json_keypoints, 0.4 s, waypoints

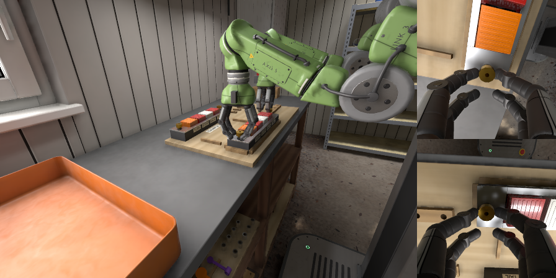R 403 -145 931, 0 0 -100, -6 100 0, 22, tips 18 -18 147, 18 19 147, -18 17 146, -18 -17 146. L 385 163 930, 0 1 -100, -98 -17 0, 21, tips 19 19 147, 18 -18 147, -18 -18 146, -18 18 146. Base. Camera 156 652 1152, 52 -75 -40, -83 -55 -6
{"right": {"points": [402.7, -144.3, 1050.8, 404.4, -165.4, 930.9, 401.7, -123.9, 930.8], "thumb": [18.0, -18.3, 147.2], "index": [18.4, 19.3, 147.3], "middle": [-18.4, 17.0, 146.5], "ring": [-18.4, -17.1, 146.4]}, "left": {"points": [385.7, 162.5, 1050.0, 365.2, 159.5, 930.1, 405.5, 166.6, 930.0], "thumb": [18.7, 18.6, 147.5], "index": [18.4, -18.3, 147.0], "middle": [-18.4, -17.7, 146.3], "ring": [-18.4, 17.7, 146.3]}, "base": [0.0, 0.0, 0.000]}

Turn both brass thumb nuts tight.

{"right": {"points": [403.4, -149.2, 1050.8, 401.5, -160.6, 930.8, 405.6, -137.6, 930.9], "thumb": [18.3, -3.1, 140.4], "index": [18.4, -3.2, 137.4], "middle": [-18.4, -2.4, 137.8], "ring": [-18.4, 2.5, 137.7]}, "left": {"points": [390.2, 162.9, 1050.0, 378.2, 164.4, 930.1, 401.3, 162.8, 930.0], "thumb": [18.8, 2.0, 140.5], "index": [18.4, 2.4, 138.2], "middle": [-18.4, 1.4, 138.0], "ring": [-18.4, -1.5, 138.0]}, "base": [0.1, -0.5, 0.000]}
